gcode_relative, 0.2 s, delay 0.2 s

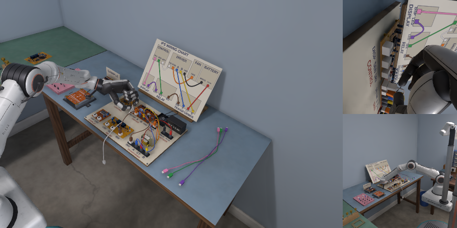R 796 112 879, 3 -90 -43, 100 2 2, 5, tips 25 48 154, 26 86 156, 9 61 105, -14 57 94, -30 56 84. Base. Camera 114 -591 1719, 62 42 -66, 63 -77 11

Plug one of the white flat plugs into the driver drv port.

G91 G1 X0.0 Y0.0 Z0.0 A0.0 B0.0 C0.0 S0.5
M100 (thumb) -0.1 5.3 -0.1
M100 (index) 0.1 -4.0 0.0
